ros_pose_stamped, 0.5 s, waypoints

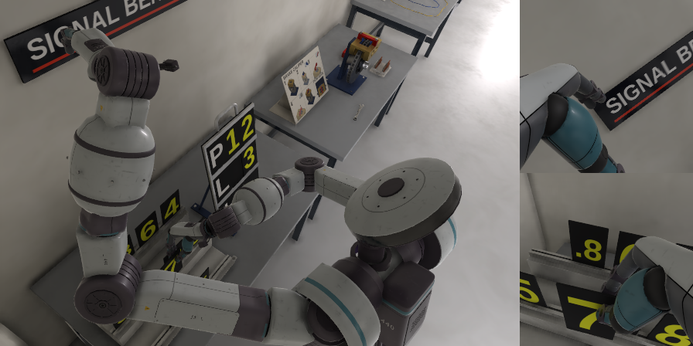R 549 289 285, -9 42 -90, 98 22 0, 0, tips 21 47 153, 30 66 154, 6 67 154. L 717 339 962, 50 0 -87, -87 0 -50, 119, tips 21 14 152, 30 -130 154, 6 -130 154. Camera -5 595 1511, 40 -50 -77, -68 -73 11
right_pose: {position: {x: 0.5490, y: 0.2892, z: 0.2853}, orientation: {x: -0.611, y: -0.761, z: -0.138, w: 0.170}}
right_gripper: {position: 0.0000}
right_thumb: {thumb_x: 0.0214, thumb_y: 0.0466, thumb_z: 0.1529}
right_index: {index_x: 0.0297, index_y: 0.0657, index_z: 0.1545}
right_middle: {middle_x: 0.0055, middle_y: 0.0675, middle_z: 0.1536}
left_pose: {position: {x: 0.7169, y: 0.3385, z: 0.9619}, orientation: {x: -0.684, y: 0.683, z: -0.180, w: 0.183}}
left_gripper: {position: 0.1190}
left_thumb: {thumb_x: 0.0214, thumb_y: 0.0135, thumb_z: 0.1519}
left_index: {index_x: 0.0299, index_y: -0.1296, index_z: 0.1536}
left_middle: {middle_x: 0.0058, middle_y: -0.1301, middle_z: 0.1545}

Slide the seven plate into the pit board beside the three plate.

right_pose: {position: {x: 0.5768, y: 0.0971, z: 0.3068}, orientation: {x: -0.618, y: -0.754, z: -0.114, w: 0.191}}
right_thumb: {thumb_x: 0.0225, thumb_y: 0.0571, thumb_z: 0.1495}
right_index: {index_x: 0.0297, index_y: 0.0583, index_z: 0.1518}
right_middle: {middle_x: 0.0057, middle_y: 0.0658, middle_z: 0.1527}
left_pose: {position: {x: 0.7175, y: 0.3384, z: 0.9616}, orientation: {x: -0.684, y: 0.683, z: -0.179, w: 0.183}}
